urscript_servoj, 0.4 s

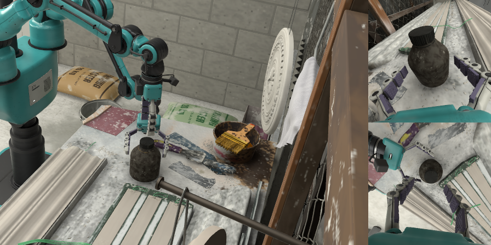R joints 12 50 101 0 90 134, 713 -324 209, 0 0 -100, 56 -83 0, 80. L joints -23 74 139 64 52 107, 711 -307 68, 29 -89 -34, -95 -31 1, 116. Torso joints 158. Camera 1082 -1419 994, -18 81 -55, 95 30 12
servoj([0.2082, 0.8795, 1.7592, -0.0016, 1.5665, 2.3399]) # right
rq_move(79) # right
servoj([-0.4024, 1.2851, 2.4229, 1.1236, 0.8998, 1.8623]) # left
rq_move(0) # left
set_torso([0.158])

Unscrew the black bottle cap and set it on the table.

servoj([0.2111, 0.9132, 1.8108, -0.0001, 1.5687, 2.6850]) # right
rq_move(95) # right
servoj([-0.4405, 1.3555, 2.3675, 1.1045, 0.8541, 1.8795]) # left
